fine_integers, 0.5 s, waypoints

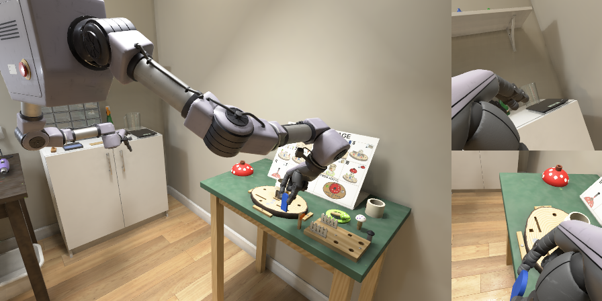R 352 -574 129, -40 14 -90, 71 67 -21, 14, tips 15 27 124, 22 66 125, 5 45 62, -12 43 56, -28 40 50. L 500 453 108, 65 29 -70, -39 -66 -64, 96, tips 15 12 123, 26 -105 124, 5 -106 125, -16 -106 122, -40 -102 103. Base. Camera -332 -788 528, 79 52 -33, 55 -83 1
35243,-57400,12884,-11187,-24580,558,1359,1463,2716,12412,2217,6608,12534,500,4542,6247,-1175,4260,5566,-2773,4005,5045,49987,45278,10781,-23415,8449,-7504,9600,1502,1198,12309,2592,-10542,12444,500,-10618,12530,-1612,-10640,12166,-3973,-10203,10318,0,0,0

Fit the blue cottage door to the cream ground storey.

38539,-55390,12180,-16590,-18095,3349,0,1796,4095,12104,2120,5238,12129,500,4544,6239,-1165,4264,5559,-2731,3930,5109,50037,45272,10763,-23500,8543,-7547,9600,1500,1195,12310,2591,-10540,12445,500,-10616,12531,-1612,-10642,12165,-3972,-10202,10319,38,-40,2
